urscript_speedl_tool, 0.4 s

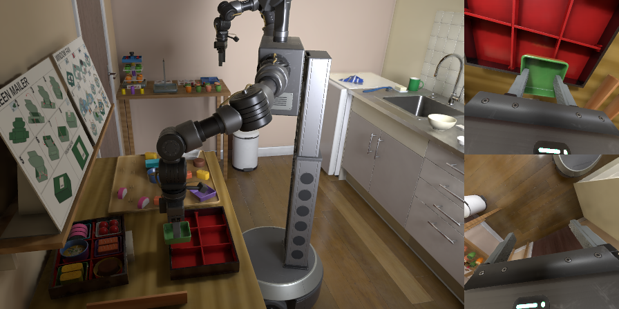R -51 405 2068, 0 100 0, -11 0 -99, 110. L -154 672 861, 0 100 0, 18 0 -98, 50. Base. Camera 753, 1 43 90, 100 -2 0

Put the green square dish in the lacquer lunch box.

speedl(in_tool([0.000, 0.000, 0.000, 0.00, 0.00, 0.00]), a=5) # right
rq_move(0) # right
speedl(in_tool([0.031, 0.111, 0.011, 0.00, 0.00, 0.00]), a=5) # left
rq_move(130) # left
set_base([0.000, 0.000, 0.000])
